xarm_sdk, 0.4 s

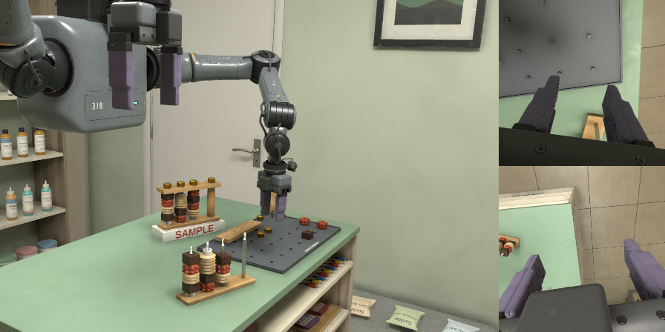R 511 -428 515, 0 0 -100, 0 -100 0, 94. L 424 271 146, -1 0 -100, 91 -41 0, 51. Base. Camera 926 -976 563, -41 89 -20, 90 43 4
right.set_servo_cartesian([510.7, -428.2, 514.9, -180.0, 0.0, 0.0])
right.set_gripper_position(850)
left.set_servo_cartesian([423.9, 270.8, 146.1, -179.8, 0.4, 65.5])
left.set_gripper_position(461)
base.move(0.0, 0.0, 0.0)

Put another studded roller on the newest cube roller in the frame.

right.set_servo_cartesian([510.6, -428.2, 515.0, -180.0, 0.0, 0.0])
left.set_servo_cartesian([438.8, 371.7, 129.4, -179.9, 0.2, 65.6])
base.move(-0.2, -0.2, 0.0)
